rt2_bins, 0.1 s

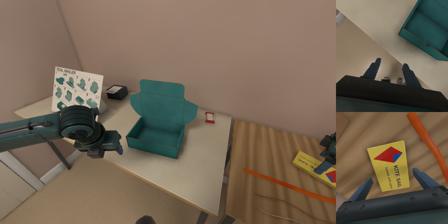R 343 -678 48, 0 0 -100, -51 86 0, 110. L 443 145 140, 35 -4 -94, -10 -99 0, 60. Base. Camera 116 -13 526, 81 -12 -58, -14 -99 0

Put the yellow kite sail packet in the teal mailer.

0 127 126 122 128 128 126 0 128 128 128 128 128 128 116 128 128 128
